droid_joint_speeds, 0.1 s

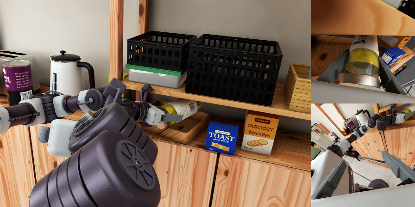R joints 88 53 -24 140 -58 36 -38, 307 -54 267, 1 90 -43, 96 -13 -25, 104. L joints 65 49 -52 110 -40 -67 104, 710 291 99, 95 17 -27, 18 -98 1, 73. Torso joints 929. Camera 221 -511 526, 43 82 -38, 90 -44 6

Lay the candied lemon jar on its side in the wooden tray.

[-0.01, 0.01, 0.00, 0.01, 0.01, 0.00, 0.00, 0.00, 0.32, -0.04, -0.67, -0.40, 0.96, -0.32, -0.36, 0.39, 0.002]
